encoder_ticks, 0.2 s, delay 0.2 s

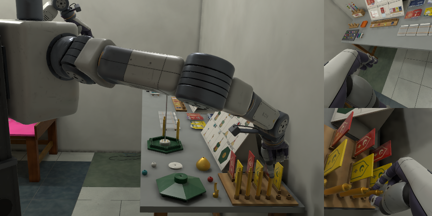R joints 50 90 -75 87 103 -28 -36, 484 -593 93, 7 -20 -98, 94 34 0, 1, tips 15 34 124, 17 56 125, 7 44 68, -10 40 60, -21 40 54. L joints 64 64 -23 112 70 -104 31, 503 368 404, 0 0 -100, -100 0 0, 96, tips 15 12 123, 21 -106 124, 4 -106 125, -13 -107 122, -28 -104 102. Torso joints 695. Base. Camera -420 -868 528, 75 60 -27, 63 -77 4
2622,3073,1195,3034,3218,1733,1637,1,15,34,124,17,56,125,7,44,68,-10,40,60,-21,40,54,2776,2774,1784,3322,2848,865,2399,96,15,12,123,21,-106,124,4,-106,125,-13,-107,122,-28,-104,102,695,0,0,2048

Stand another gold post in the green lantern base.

2659,3107,1251,3072,3185,1643,1683,0,17,44,121,18,46,122,7,44,64,-10,41,57,-21,40,52,2775,2774,1785,3322,2848,865,2398,96,15,12,123,21,-106,124,4,-106,125,-13,-107,122,-28,-104,102,695,0,0,2048
